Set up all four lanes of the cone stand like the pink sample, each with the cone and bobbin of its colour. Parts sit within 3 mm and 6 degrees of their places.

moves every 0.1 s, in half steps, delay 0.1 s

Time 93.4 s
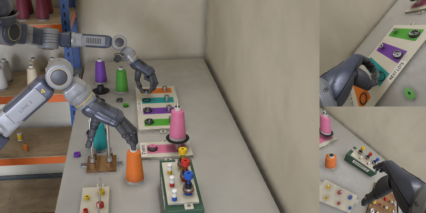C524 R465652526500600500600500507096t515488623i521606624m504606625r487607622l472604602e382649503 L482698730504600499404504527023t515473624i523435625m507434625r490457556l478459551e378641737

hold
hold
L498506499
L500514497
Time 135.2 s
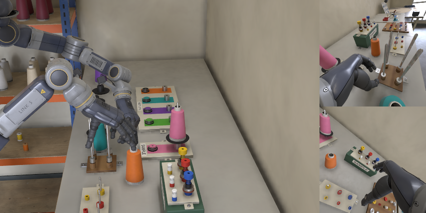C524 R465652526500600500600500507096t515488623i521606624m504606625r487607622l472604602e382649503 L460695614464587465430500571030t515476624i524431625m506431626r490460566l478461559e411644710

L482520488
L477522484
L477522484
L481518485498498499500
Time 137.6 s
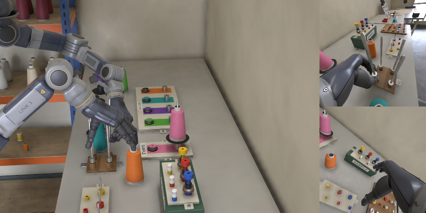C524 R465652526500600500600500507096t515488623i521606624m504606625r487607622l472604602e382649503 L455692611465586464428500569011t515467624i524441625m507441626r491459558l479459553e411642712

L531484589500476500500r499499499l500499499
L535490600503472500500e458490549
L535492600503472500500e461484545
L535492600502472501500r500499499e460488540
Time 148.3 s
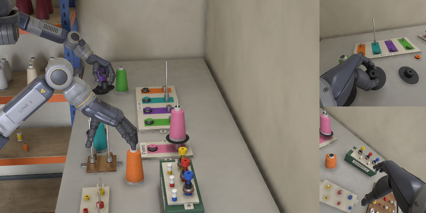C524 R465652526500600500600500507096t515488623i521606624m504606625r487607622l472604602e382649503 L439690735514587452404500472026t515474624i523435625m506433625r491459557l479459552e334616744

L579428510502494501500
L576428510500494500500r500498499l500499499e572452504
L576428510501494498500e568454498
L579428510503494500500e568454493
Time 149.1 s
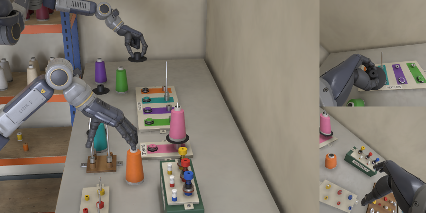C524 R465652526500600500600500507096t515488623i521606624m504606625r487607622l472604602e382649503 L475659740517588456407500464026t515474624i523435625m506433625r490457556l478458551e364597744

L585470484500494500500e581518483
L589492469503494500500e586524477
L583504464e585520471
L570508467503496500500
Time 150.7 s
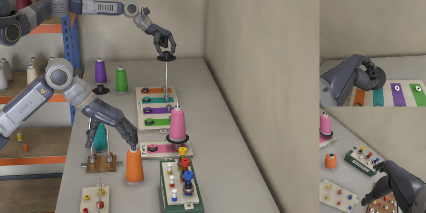C524 R465652526500600500600500507096t515488623i521606624m504606625r487607622l472604602e382649503 L504657731519589458409500459026t515474624i523435625m506433625r490457556l478458551e392604735

L498520499
L498522499
L497530500
L497544500e505520497
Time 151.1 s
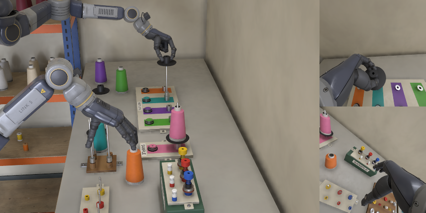C524 R465652526500600500600500507096t515488623i521606624m504606625r487607622l472604602e382649503 L505663731519589458409500458025t515474624i523435625m506433625r490457556l478458551e393607735

L497560500
L498570499
L498576499
L497576500
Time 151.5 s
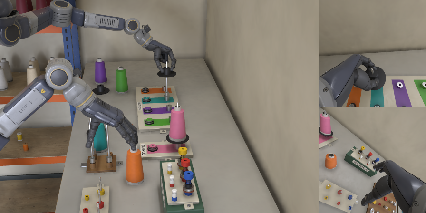C524 R465652526500600500600500507096t515488623i521606624m504606625r487607622l472604602e382649503 L505677731519589458409500459025t515474624i523435625m506433625r490457556l478458551e394614735

L496572499e512550489
L497560500e509538486
L497544500e510530488
L498526499
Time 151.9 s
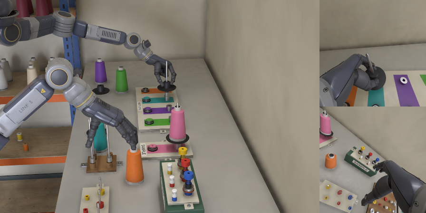C524 R465652526500600500600500507096t515488623i521606624m504606625r487607622l472604602e382649503 L504692731519589458409500459025t514474624i523435625m506433625r490457556l478458551e396624733

L498514499501500498500
hold
hold
hold
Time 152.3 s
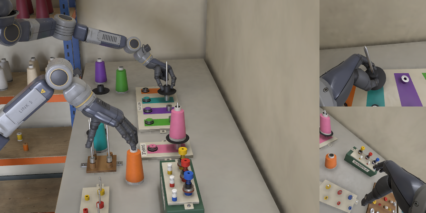C524 R465652526500600500600500507096t515488623i521606624m504606625r487607622l472604602e382649503 L505695731520589458409501459025t515474624i523435625m506433625r490457556l478458551e396628732

hold
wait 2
L497496500
hold
L497498500
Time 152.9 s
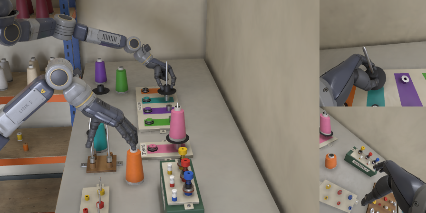C524 R465652526500600500600500507096t515488623i521606624m504606625r487607622l472604602e382649503 L505695731520589458409501459025t515474624i523435625m506433625r490457556l478458551e396627732

hold
Lt501484495i499507498m500508497
L497500500t500495499i500502499m500503499
Lt500501500i500499500m500499500
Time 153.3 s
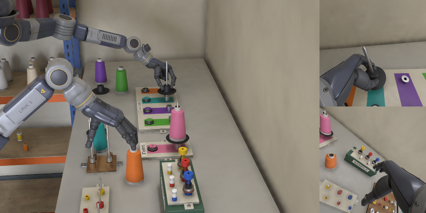C524 R465652526500600500600500507096t515488623i521606624m504606625r487607622l472604602e382649503 L505695731520589458409501459026t514474624i523435625m506432625r490457556l478458551e396628732

Lt500502500i500498500m500498500
Lt500503500i500497500m500497500
Li500497500m500497500
L497496500t500503500i500495500m500496500
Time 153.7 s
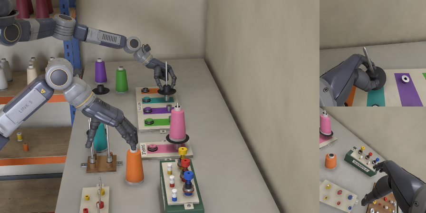C524 R465652526500600500600500507096t515488623i521606624m504606625r487607622l472604602e382649503 L504695731520589458409501458032t514477624i524432625m506430625r490457556l478458551e396628732

L495484503t500503500i500495500r500500503l500501501
L494468508t501502500i500496500m500498500r500501504l500502503
L492450509r500502507l500501505
L492440509r500501504l501501503
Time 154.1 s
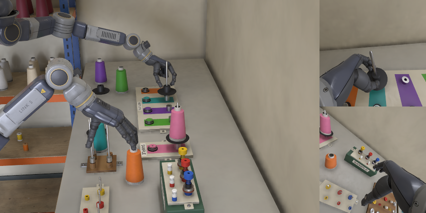C524 R465652526500600500600500507096t515488623i521606624m504606625r487607622l472604602e382649503 L504689733520589458409501458039t515480624i524426625m506426625r490458560l478459554e394624734

L495458506r500500503l501502504
Lr500500502e496518499
L498498499r500500502l500501504e497540497
Ll500500502e497542495
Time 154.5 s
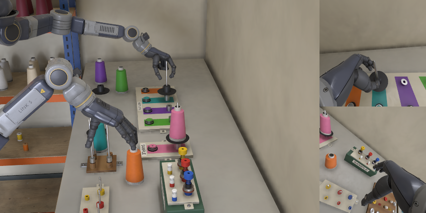C524 R465652526500600500600500507096t515488623i521606624m504606625r487607622l472604602e382649503 L503684734520589458409501459040t515480624i524426625m506426625r490459564l479461558e393623735

Lr500501501e498540493
Lr500501501e500540490
Le502538488
Le504538485
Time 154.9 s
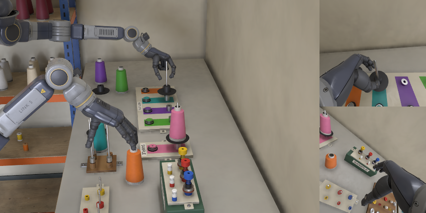C524 R465652526500600500600500507096t515488623i521606624m504606625r487607622l472604602e382649503 L503684734520589458409501458040t515480624i524426625m506426625r490459565l478461559e391632734

Lr500500501e507540482
Le506538479
L497498500e509536479
L497492500t500504500i500496500m500496500e509530479
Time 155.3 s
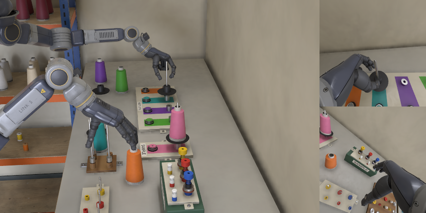C524 R465652526500600500600500507096t515488623i521606624m504606625r487607622l472604602e382649503 L503684734520589458409501458040t515480624i524426625m506426625r490459566l478461559e392642730

L497460500500502500500t500508500i500492500m500492500e508502493
L497420500502502501500
L497398500504502501500
L497396497503504500500
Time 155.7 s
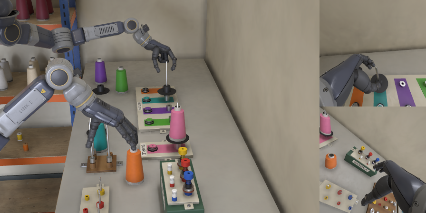C524 R465652526500600500600500507096t515488623i521606624m504606625r487607622l472604602e382649503 L503672734519589459409501459054t515487624i524419625m506419625r490459566l478461559e393641730

L492408488502504501500
L483424473502504501500
L471450450502504501500e479486516
L457476429502504501500
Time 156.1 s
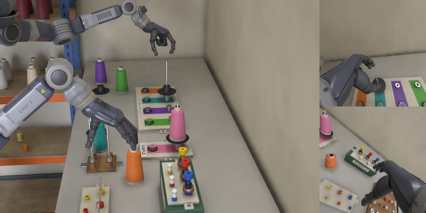C524 R465652526500600500600500507096t515488623i521606624m504606625r487607622l472604602e382649503 L501654730518590460408501462055t515488624i524418625m506418625r490459566l478461559e393633733

L449492417502504501500
L446498410502504501500
L445500409e477514507
L446500410502504501500e481510505
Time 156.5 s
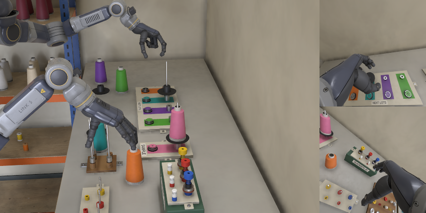C524 R465652526500600500600500507096t515488623i521606624m504606625r487607622l472604602e382649503 L490652711516591461407501464055t515488624i524418625m506418625r490459566l478461559e386636736

L446498410502504501500e487508503
L448500409502504501500
L445500409503504503500
L445498409502504501500
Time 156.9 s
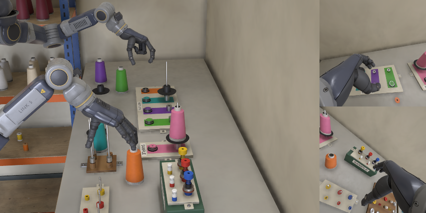C524 R465652526500600500600500507096t515488623i521606624m504606625r487607622l472604602e382649503 L478652691515592463406501466055t515488624i524418625m506418625r490459566l478461559e382638737

L446498410502504501500e515498494
L446500410502504501500e523494490
L448500412502504501500e531494487
L448506412500504503500e538494482
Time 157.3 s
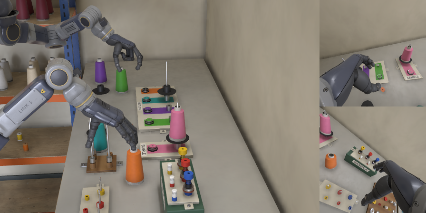C524 R465652526500600500600500507096t515488623i521606624m504606625r487607622l472604602e382649503 L467652671513592464405501469055t515488624i524418625m506418625r490459566l478461559e385639735

L448516414503504503500
L450530419503504503500
L453542421502504501500
L452548423502504501500e536518465
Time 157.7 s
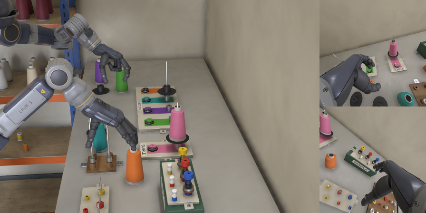C524 R465652526500600500600500507096t515488623i521606624m504606625r487607622l472604602e382649503 L454659650511593465404500471055t515488624i524418625m506418625r490459566l478461559e396640728

L452550423502504501500e538518459
L454550424502504501500e541520453
L459544433502504501500
L464536443
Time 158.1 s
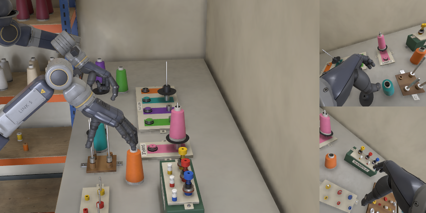C524 R465652526500600500600500507096t515488623i521606624m504606625r487607622l472604602e382649503 L446669635509594466404500474055t515488624i524418625m506418625r490459566l478461559e402643721

L476524463
L487512484
L493504497
hold
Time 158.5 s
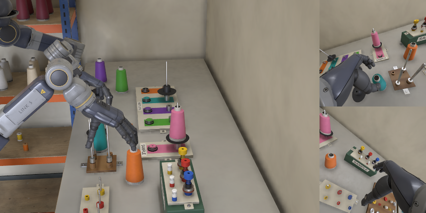C524 R465652526500600500600500507096t515488623i521606624m504606625r487607622l472604602e382649503 L442673628509594467403500474055t515488624i524418625m506418625r490459566l478461559e407647713

hold
hold
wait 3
L499500504
hold
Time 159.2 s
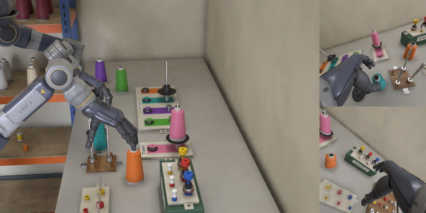C524 R465652526500600500600500507096t515488623i521606624m504606625r487607622l472604602e382649503 L441673628509594466403500474055t515488624i524418625m506418625r490459566l478461559e407647713

hold
hold
L497514503503502500500
L497528503
L497538503e487512507
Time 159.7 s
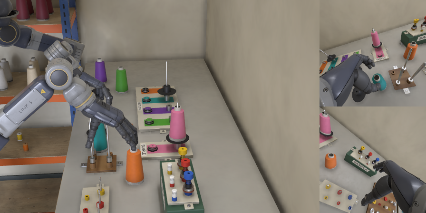C524 R465652526500600500600500507096t515488623i521606624m504606625r487607622l472604602e382649503 L442675628508594467403500475055t515488624i524418625m506418625r490459566l478461559e406647714

L497546503e484514507
L499546502e482516506
L499540502e485514506
L497530503
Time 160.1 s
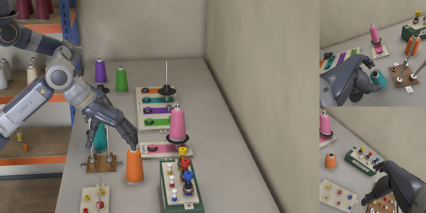C524 R465652526500600500600500507096t515488623i521606624m504606625r487607622l472604602e382649503 L442684628508594468403500475055t515488624i524418625m506418625r490459566l478461559e403651715

L496522502t500494500i500504500m500504500
L499512502t500487500i500512500m500512500
Li500512500m500512500
Lt500498500i500501500m500501500
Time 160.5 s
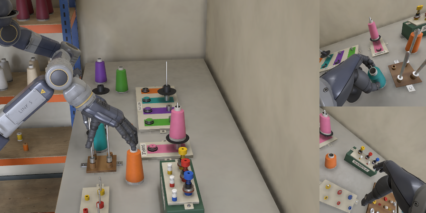C524 R465652526500600500600500507096t515488623i521606624m504606625r487607622l472604602e382649503 L442690628508594468403500475045t515483624i524423625m506423625r490459566l478461559e401653716

Lt501491498i499501499m500501498r500500498l501499499
Lt501482496i499506498m500505497r500500497l501499497
Lt502480495i499509498m500508497r500500497
Lt502480495i499512498m500510497r500500497l501500497
Lr500500497
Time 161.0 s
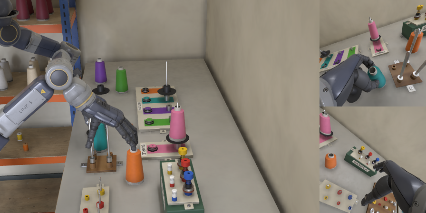C524 R465652526500600500600500507096t515488623i521606624m504606625r487607622l472604602e382649503 L442690628508594468403500475038t515478624i524425625m506425625r490459563l479460556e401653716

Lr500500497l500500498
Lr500500497l500500498
hold
L497488500r500499497l500499498
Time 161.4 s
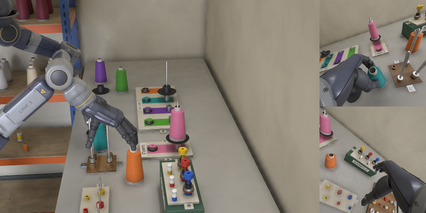C524 R465652526500600500600500507096t515488623i521606624m504606625r487607622l472604602e382649503 L442690628508594468403500475038t515478624i524425625m506426625r490460560l479460554e401653716

L497474503
L504462514
L514452527m500510498r499499499l500499499e501472521
L527452550e486466540
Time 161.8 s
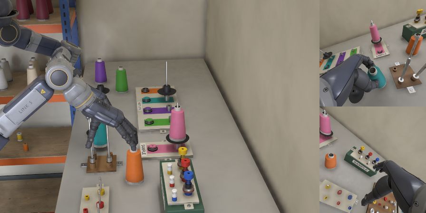C524 R465652526500600500600500507096t515488623i521606624m504606625r487607622l472604602e382649503 L443684630508594468403500475038t515478624i524426625m506426625r490459557l479459552e401651716

L540456571e467466553
L547456585r500499499e456466557
L550456587e456466552
L550458587e458464546
